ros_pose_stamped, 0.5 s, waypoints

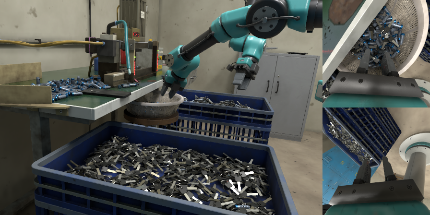R 440 -255 781, 32 46 -83, -62 -55 -55, 32. L 748 -323 708, 44 -34 -83, -87 -38 -30, 31. Camera 656 766 926, 10 -96 -26, -99 -12 5
right_pose: {position: {x: 0.4404, y: -0.2546, z: 0.7811}, orientation: {x: -0.879, y: 0.374, z: -0.058, w: 0.288}}
right_gripper: {position: 0.0320}
left_pose: {position: {x: 0.7477, y: -0.3232, z: 0.7080}, orientation: {x: 0.778, y: -0.557, z: 0.288, w: 0.011}}
left_gripper: {position: 0.0307}

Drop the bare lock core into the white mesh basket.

left_pose: {position: {x: 0.7404, y: -0.3176, z: 0.7185}, orientation: {x: 0.779, y: -0.558, z: 0.286, w: 0.011}}
left_gripper: {position: 0.0361}
